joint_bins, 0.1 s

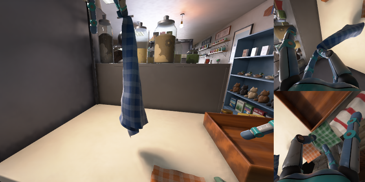R joints 102 68 -109 130 74 -58 -92, 401 -237 172, 28 0 -96, -96 2 -28, 26, tips 0 -20 123, 90 0 114, 0 20 123, -96 0 109. L joints 127 67 -90 129 -100 65 -52, 440 124 441, 72 -19 -67, -63 -58 -52, 0, tips 0 1 123, 75 0 122, 0 -8 126, -83 0 119. Torso joints 527. Base. Head 14 14. Camera 167 23 321, 94 24 -25, 25 -97 0

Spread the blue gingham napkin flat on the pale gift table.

128 128 128 128 128 128 128 53 128 128 128 128 128 128 128 128 128 128 128 128 128 128 128 128 128 128 128 0 128 128 128 128 128 128 128 128 128 128 128 128 128 128 128 128 128 128
